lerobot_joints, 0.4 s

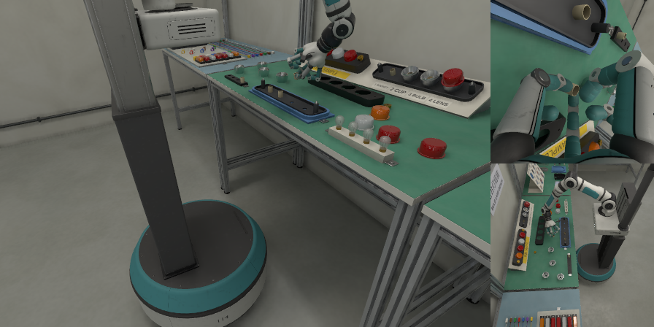R joints 8 59 92 41 63 -100, 537 85 870, -29 63 -72, 53 73 42, 22, tips 0 -13 139, 26 -8 109, 16 22 108, -8 15 150, -26 -8 108. Torso joints 771. Base. Camera -92 -882 1167, 31 79 -53, 92 -40 -6
{"j1.pos": 7.6, "j2.pos": 58.7, "j3.pos": 92.2, "j4.pos": 40.9, "j5.pos": 63.0, "j6.pos": -100.4, "grip.pos": 14, "thumb_x.pos": 0.0, "thumb_y.pos": -12.8, "thumb_z.pos": 139.2, "index_x.pos": 25.7, "index_y.pos": -7.9, "index_z.pos": 108.7, "middle_x.pos": 15.9, "middle_y.pos": 21.8, "middle_z.pos": 108.1, "ring_x.pos": -8.3, "ring_y.pos": 14.7, "ring_z.pos": 149.8, "little_x.pos": -26.0, "little_y.pos": -8.0, "little_z.pos": 108.2, "t1.pos": 770.7, "forward.pos": 0.0, "left.pos": 0.0, "turn_left.pos": 0.0}

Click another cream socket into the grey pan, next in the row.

{"j1.pos": 8.3, "j2.pos": 63.5, "j3.pos": 87.7, "j4.pos": 40.5, "j5.pos": 62.7, "j6.pos": -100.9, "grip.pos": 12, "thumb_x.pos": 0.0, "thumb_y.pos": -11.8, "thumb_z.pos": 138.6, "index_x.pos": 25.8, "index_y.pos": -7.9, "index_z.pos": 108.6, "middle_x.pos": 15.6, "middle_y.pos": 21.4, "middle_z.pos": 108.2, "ring_x.pos": -7.3, "ring_y.pos": 11.6, "ring_z.pos": 148.6, "little_x.pos": -26.1, "little_y.pos": -8.0, "little_z.pos": 108.1, "t1.pos": 770.8, "forward.pos": -0.1, "left.pos": 0.0, "turn_left.pos": 0.0}
